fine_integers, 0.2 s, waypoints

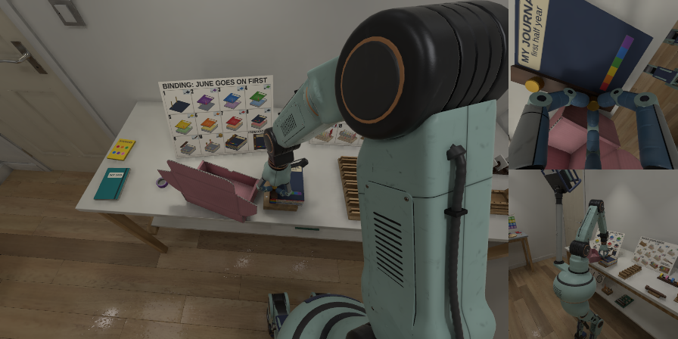R 398 137 76, -1 0 -100, -98 22 1, 15, tips 0 -15 132, 13 8 133, -13 7 132. Base. Head 0 56. Camera 43 209 726, 56 0 -83, -1 -100 0
39754,13728,7635,19550,-24439,-107,1456,0,-1544,13222,1303,826,13278,-1312,724,13246,0,0,0,-70,9800

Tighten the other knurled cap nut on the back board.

39773,13724,7643,19626,-24452,-209,0,0,256,11822,-997,-574,10978,988,-576,11046,-17,11,0,-58,9790
